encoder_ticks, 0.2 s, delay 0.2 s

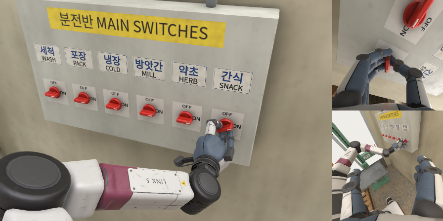R joints 143 72 80 144 114 29 -56, 333 -67 1440, 41 86 -29, 85 -48 -23, 126, tips 0 -75 145, 23 74 147, 0 74 147, -23 74 147. L joints 105 57 53 106 159 -51 -34, 708 331 1226, 100 0 0, 0 38 93, 6, tips 0 11 143, 23 1 140, 0 -12 146, -23 -11 146. Torso joints 342. Camera 66 250 1656, 81 29 -51, 34 -94 0
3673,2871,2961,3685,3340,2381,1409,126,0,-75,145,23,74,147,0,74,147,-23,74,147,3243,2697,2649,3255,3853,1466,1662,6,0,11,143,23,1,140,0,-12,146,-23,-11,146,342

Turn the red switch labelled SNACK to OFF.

3672,2871,2961,3684,3341,2381,1406,126,0,-75,145,23,74,147,0,74,147,-23,74,147,3114,2718,2807,3252,3854,1475,2151,0,0,-13,129,23,1,141,0,3,140,-23,3,140,342
